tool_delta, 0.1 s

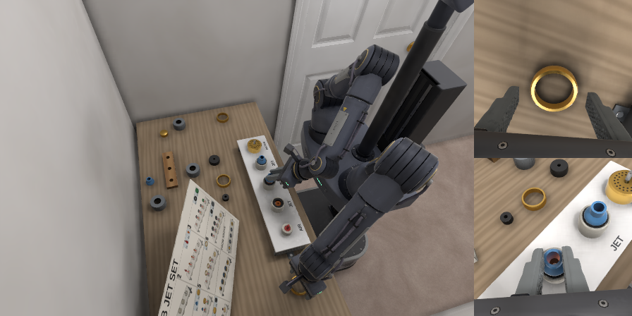R 128 858 581, -60 72 35, 50 0 86, 20. L 205 954 237, 0 100 1, -45 0 89, 76. Base. Camera 1812, 0 79 61, 100 0 0

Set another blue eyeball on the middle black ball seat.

R498500502500500500480 L500500500 B500500500
